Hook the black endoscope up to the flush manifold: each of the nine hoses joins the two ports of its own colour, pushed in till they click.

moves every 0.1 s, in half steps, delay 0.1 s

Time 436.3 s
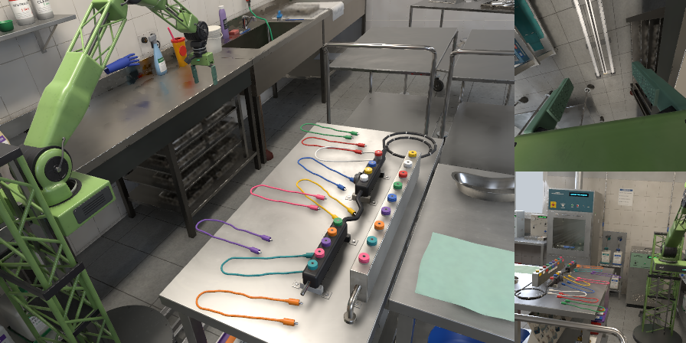C532 R420668728500600500413500549104e376540642

hold
R498498500500502500495
R496494498500502498500
R494486497498506496482
R489474495497510494500
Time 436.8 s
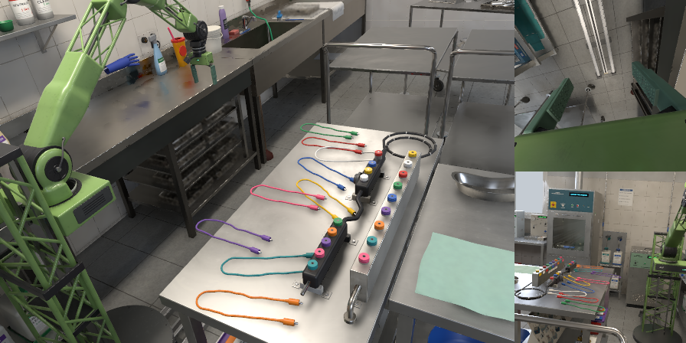C532 R419667728501600500414501550104e376540642

R483466494497512490462
R479458492497516488500
R477454494497518486460
R479456492499518486472
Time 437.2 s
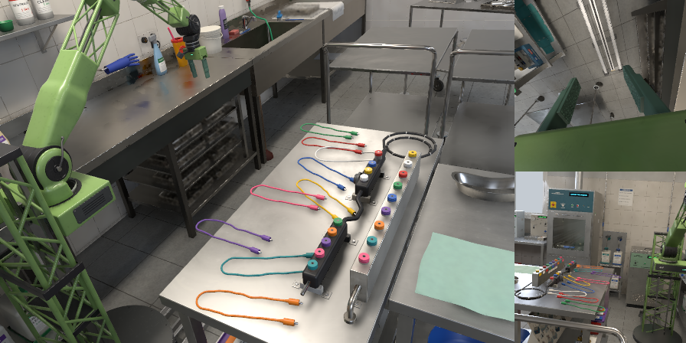C532 R415659727508600497420508559067e371535640

R477458492499516486473
R481462492499514488500
R487472495499512492492
R492482499499508494500
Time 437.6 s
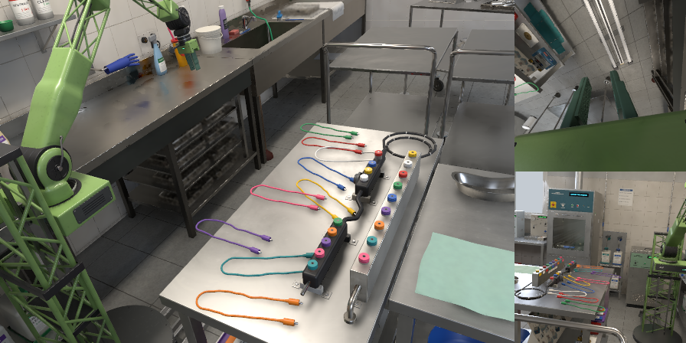C532 R411651725517598495428516568031e363529637

R496490500
R498498500
hold
hold
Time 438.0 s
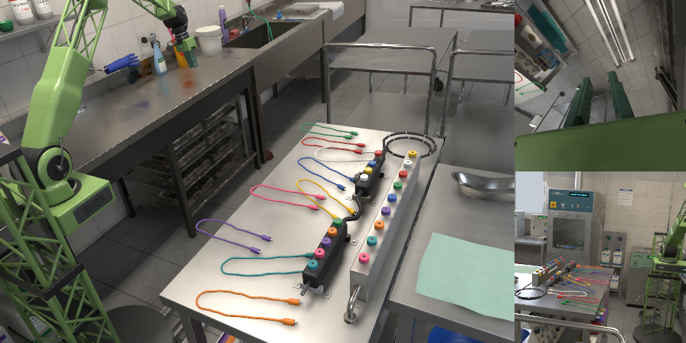C532 R410649725519598494430517570028e361527637

hold
B499500497
B498500490
B495500479
B493500467
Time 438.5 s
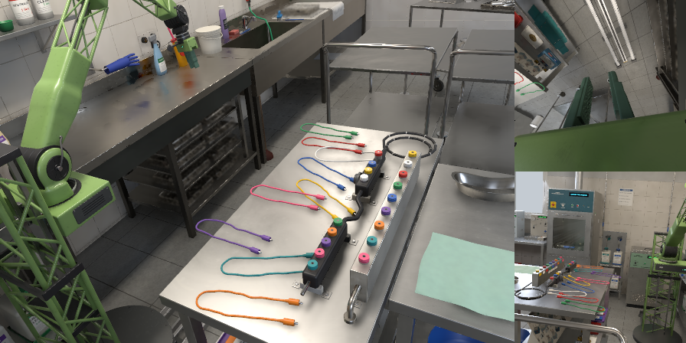C532 R412649723519598494431518570028e363527636

R502498498502502500500 B490500456
B488499446
R500500500500500500500 B486499438
B484498432
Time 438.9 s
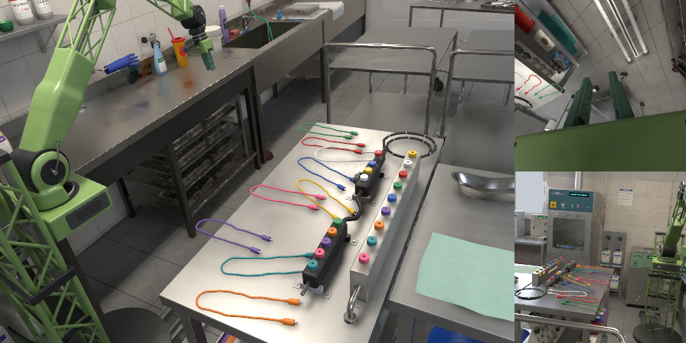C532 R433649709518598492440517578028e376527624

B483497427
B482496424
B482494422
B483494422
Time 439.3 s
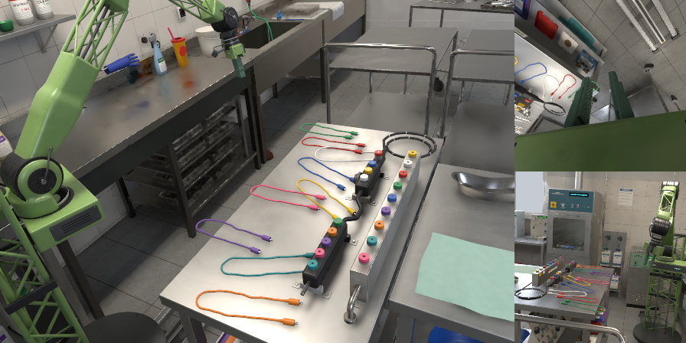C532 R474649666516598488460517590028e397527600

B484493423
B485492427
B486492432
B488492438
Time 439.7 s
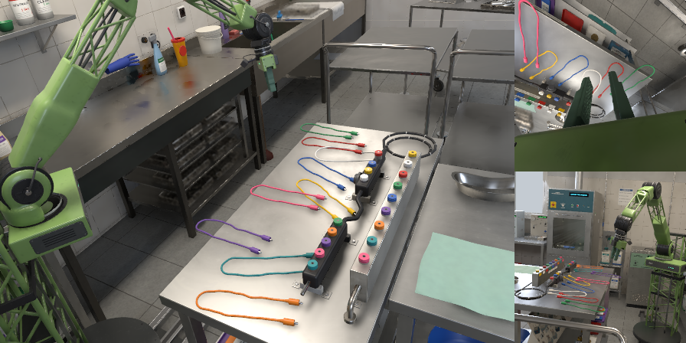C532 R504649615512598485481517597028e414527568

B490493447
B493494457
B495495467
B496497478
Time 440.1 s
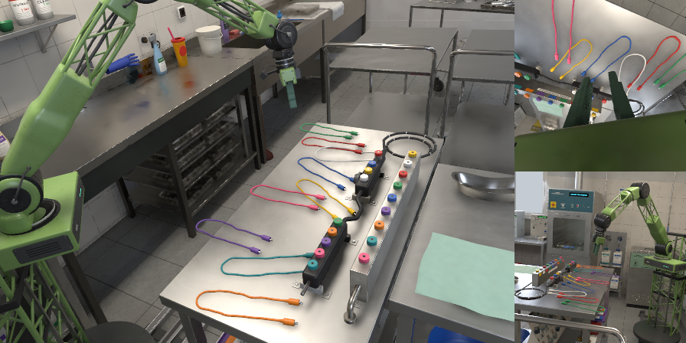C532 R519649574510598483497517599028e423527543

B498499489
hold
hold
hold
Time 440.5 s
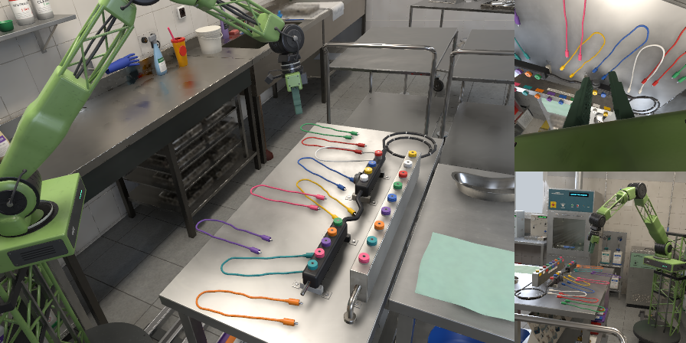C532 R521649564509598483502517599028e424527537

hold
hold
R511500505500500498500
R523500512500502496500
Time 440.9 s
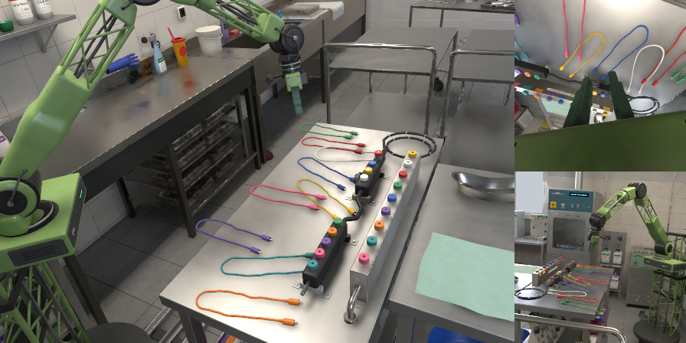C532 R521649564509598483502517598028e424527537

R544502521501504494500
R563502530501506490500
R584500537502508484500
R597502546502508482500
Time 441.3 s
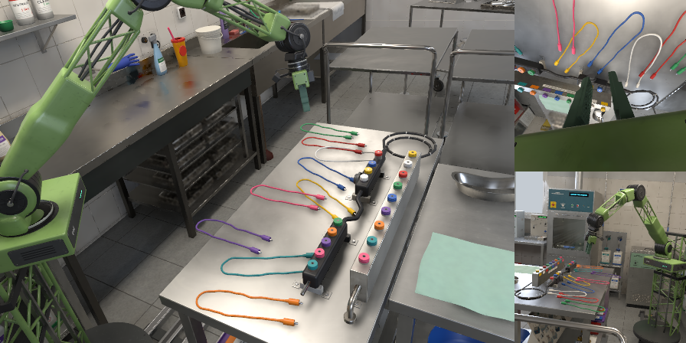C532 R530649568513598483505517598028e428532539

R604502547502508482500
R606502549504510479500
R606500549506510477500
R604500551506508477500
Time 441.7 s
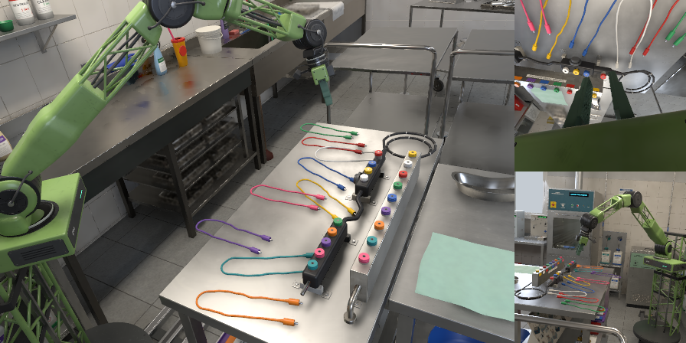C532 R552649578525595483514514598028e438546545

R606502551506508477500
R604502549505510475500
R591500543508510477500
R574500534506508479500
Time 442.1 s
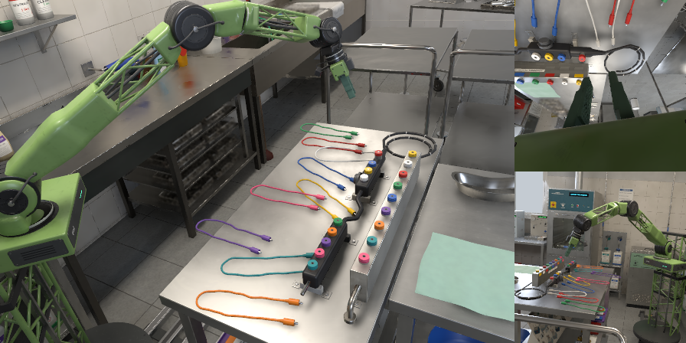C532 R572649587537592485522508597028e448565552

R553498523505504485500
R534500515503502490500
R517498506
hold
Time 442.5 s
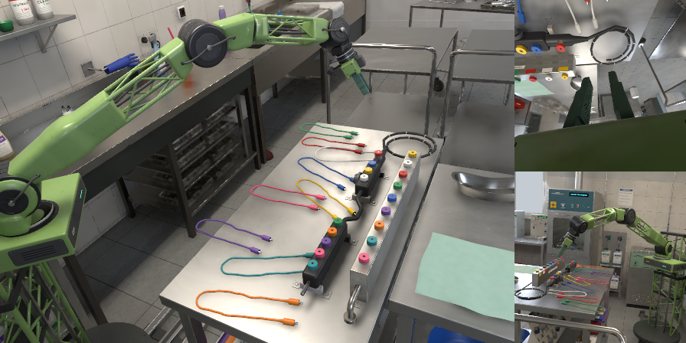C532 R587649594547587486527501596028e453577555

hold
hold
R500512500
R502528500498502498500
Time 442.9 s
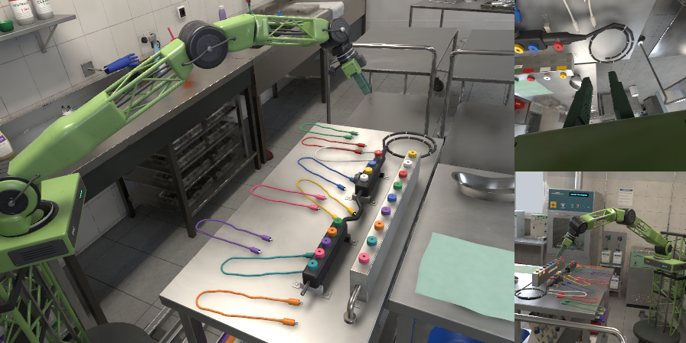C532 R587649594548587486527500596028e453578555

R504554498495504494500
R506576497495504490500
R508598497495504488500
R508614497495504488500
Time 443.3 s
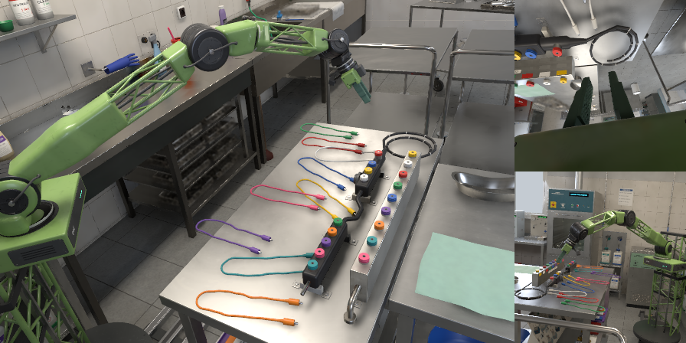C532 R588660594551584483530502596028e454581557

R506620497497502490500
R506614497499500490500
R506604497499500492500
R504590500501500494500
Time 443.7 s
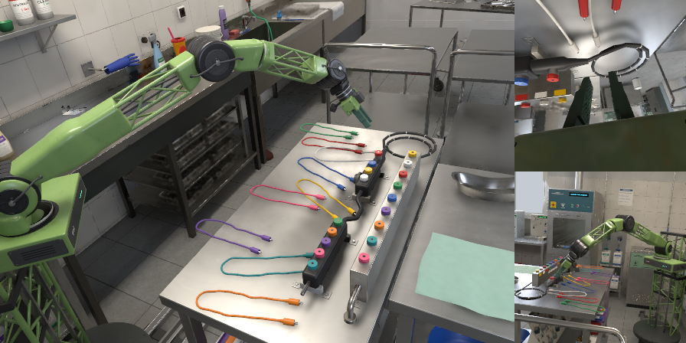C532 R589682593556580480531502595028e457591560

R502562498502498496500
R502534498
R502516500
hold
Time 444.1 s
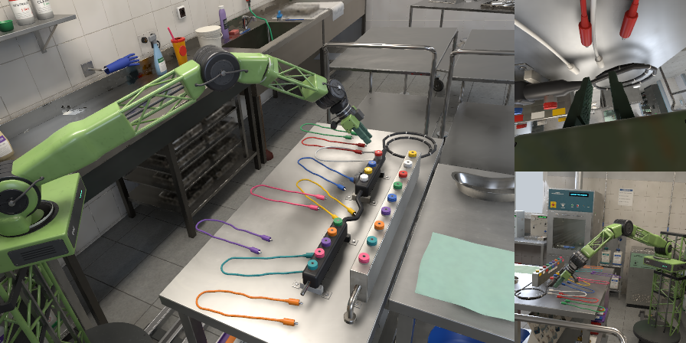C532 R590699593560578481531500595028e459599560

hold
hold
R508512497500500498500
R518524496500500496500
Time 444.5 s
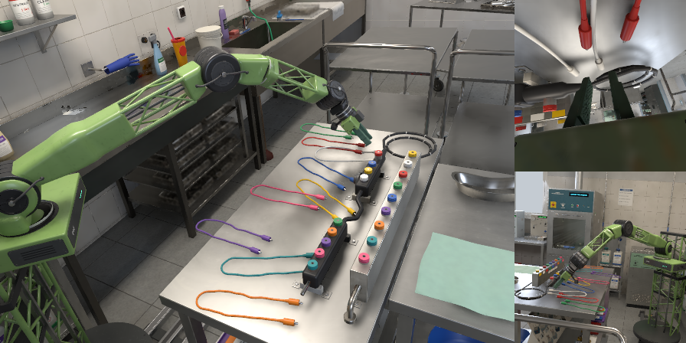C532 R590700593560578481531500595028e459599561

R529538493500500496500
R533544490500500496500
R529536491
R519524494
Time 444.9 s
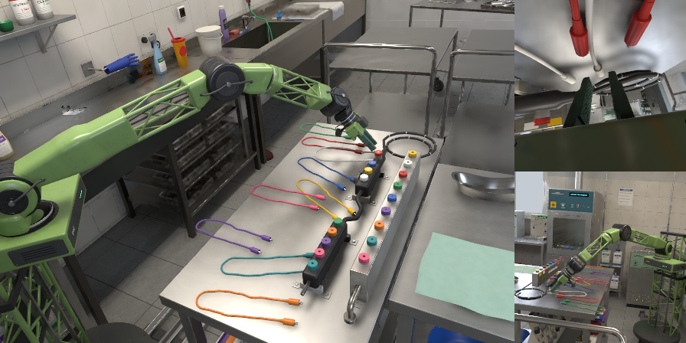C532 R596707591562576480531500595028e462609560

R510510495
hold
hold
hold
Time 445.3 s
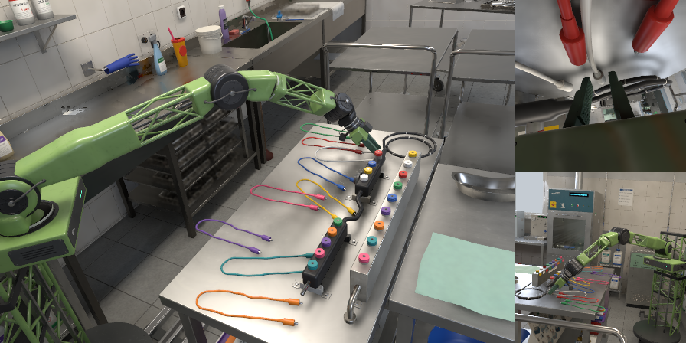C532 R599710590562576480531500595028e464614559

R500500500500500500472
hold
hold
hold
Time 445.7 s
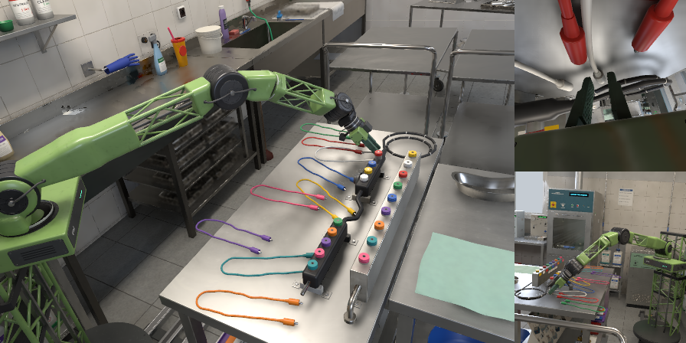C532 R598710590562576480531500595024e463614559

hold
hold
hold
hold
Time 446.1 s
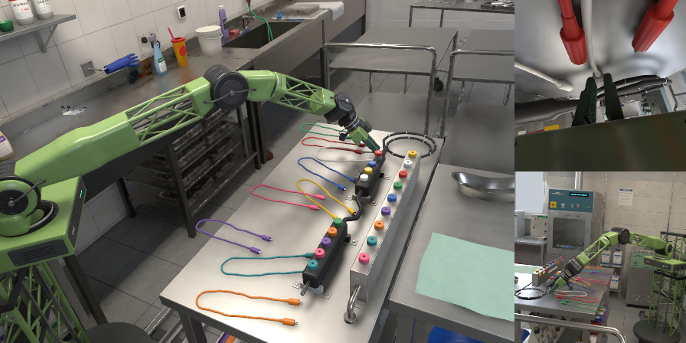C532 R598710590562576480531500595013e463614559

R496492502
R492482503
R486464503
R478452502500500504500
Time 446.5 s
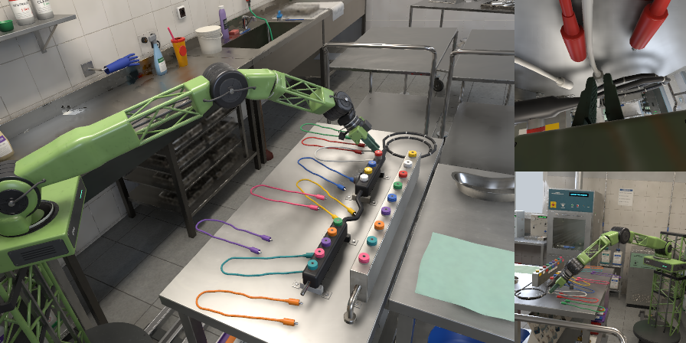C532 R598708591562576480531500595013e463612559

R458444498507504507500
R439450492515506512500
R416462481524510520500
R398474470533516527500
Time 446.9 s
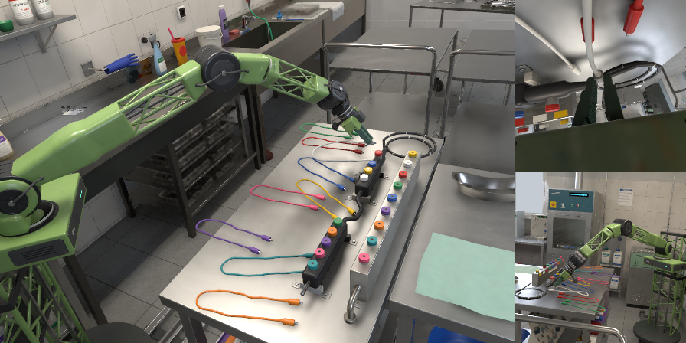C532 R589698591558579483533496594013e459595558

R386482466539520528500
R380486464539524526500
R379486462539528524500
R379486462539530522500
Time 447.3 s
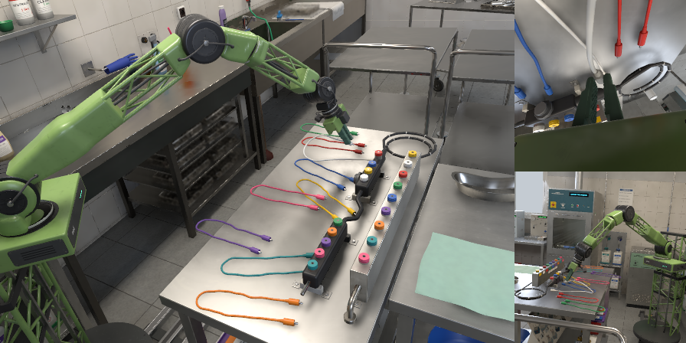C532 R566693584542591499548479585012e452569548

R381486462536534520500
R383486462532536517500
R397484456528540515500
R420482450528542513500
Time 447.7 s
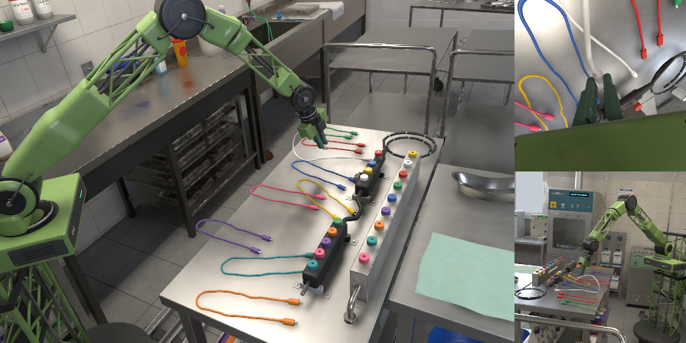C532 R543690577533594513567467566012e443549538

R464480439527546509500
R505478429527550507500
R544474421528552503500
R569474412530552501500
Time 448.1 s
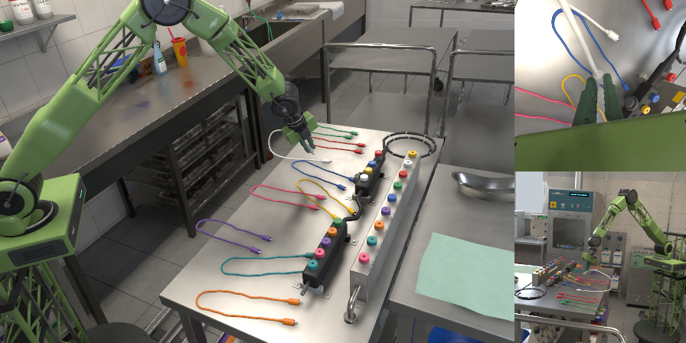C532 R531685563533592522588462528012e439539527

R581472409532552499500
R581472413532552497500
R572476424532550499500
R564482437534548500500
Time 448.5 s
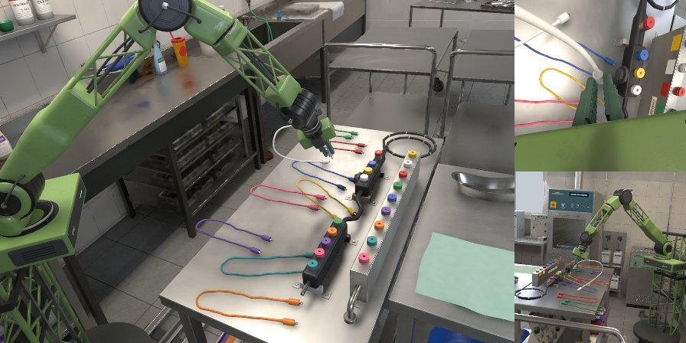C532 R547679544543586529590461483012e443540512

R554490454538546502500
R543496469540542502500
R536500478540540502500
R532502481540540502500
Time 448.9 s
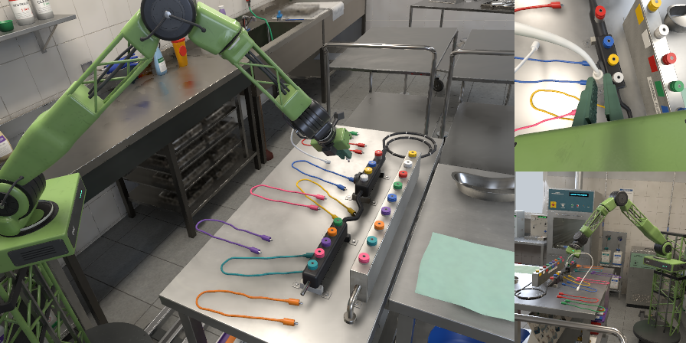C532 R559677533552578535578472444012e447543503

R530504481538540502500
R532508481534536500500
R530514483526528499500
R525520485518520500500
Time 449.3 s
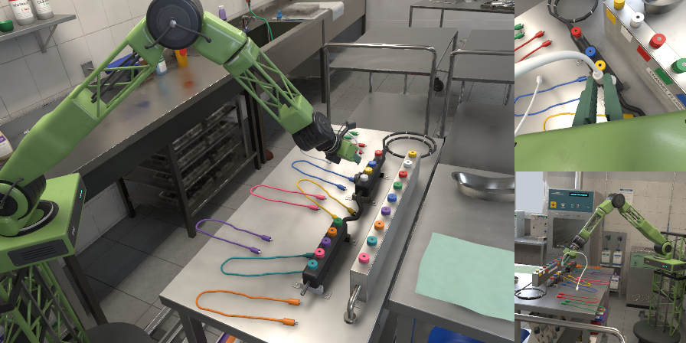C532 R565678529562568539558493419012e450548499

R517518490510512499500
R512512495
R506506497
hold
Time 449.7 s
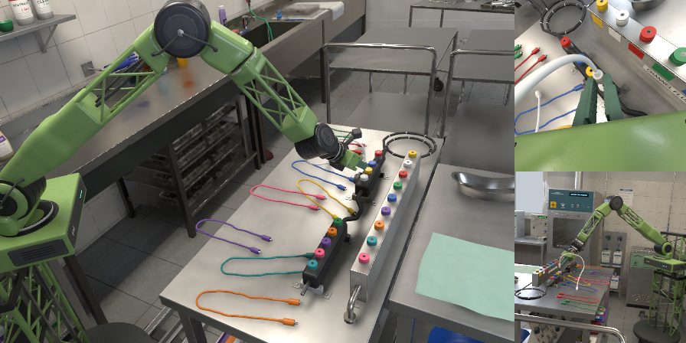C532 R570682527566564538550500413012e453552498

hold
R498510498
R496518496
R498518498
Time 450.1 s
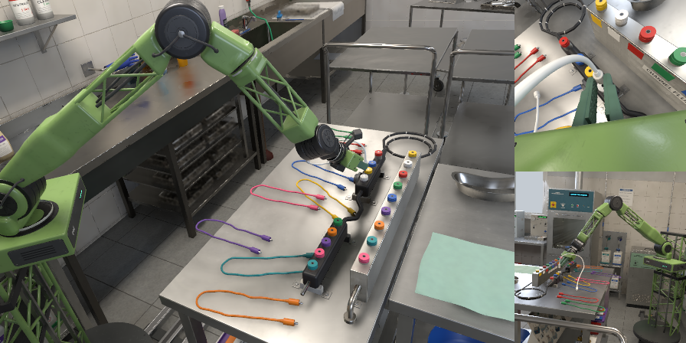C532 R570683526566564538550500413012e454553498

R498514500
R500518500
R500522500
R500522500
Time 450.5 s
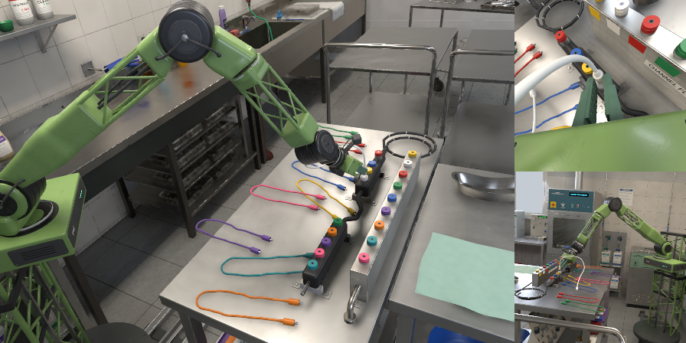C532 R569687526566564538550500413012e455555498

R500526500
R500538498
R500542498
R500536498
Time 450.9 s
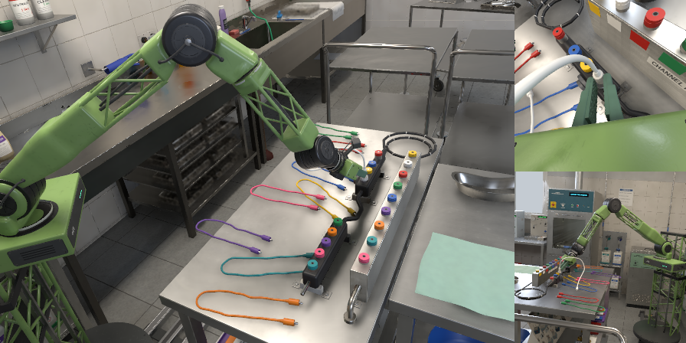C532 R569689526567563539550500414012e457558497

hold
hold
R500518498
R498502498
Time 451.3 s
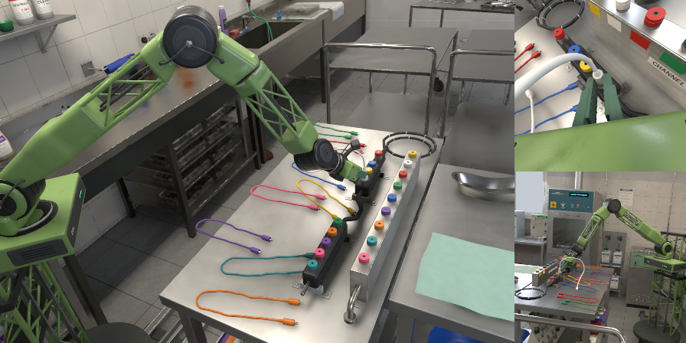C532 R569690527568561540551500414012e458559497

R498500498
R500498498
hold
hold
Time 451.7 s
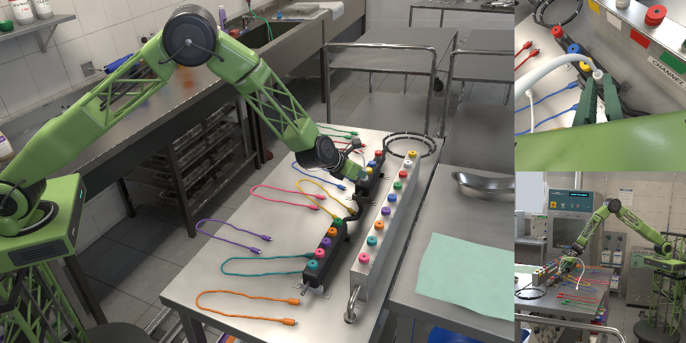C532 R569690527566564539550500414012e457558498

R500500500
hold
hold
hold
R500500500500500500516
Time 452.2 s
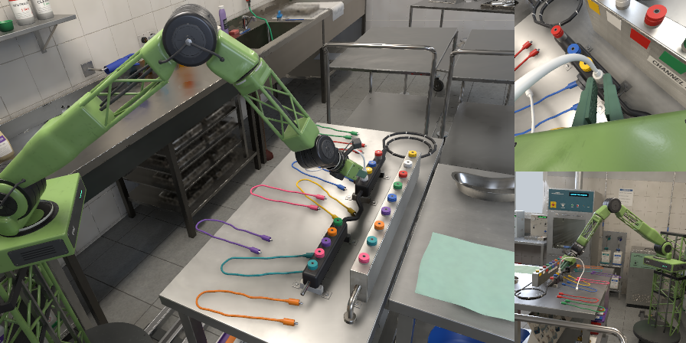C532 R569690527566564538550500413012e457558498

hold
hold
hold
R498498498
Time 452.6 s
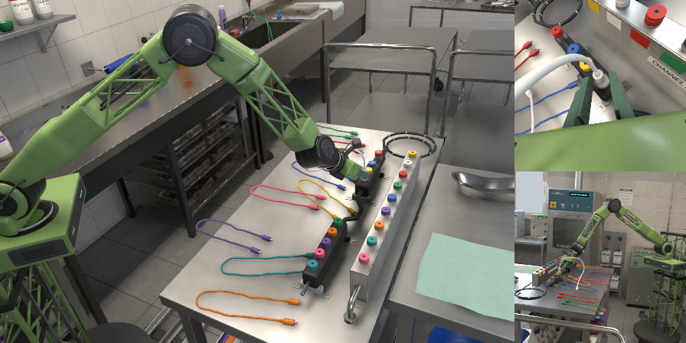C532 R569690527566564539550500413029e457558498

R491490495
R481480488
R463466478
R449450469
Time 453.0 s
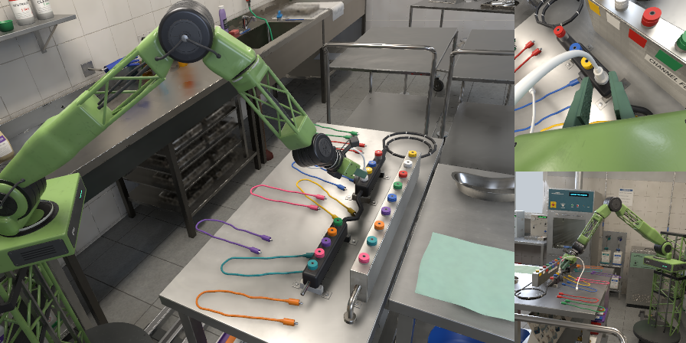C532 R566687525566564539550500414029e455555497

R434436461
R425428458500500502500
R419424454
R419420452
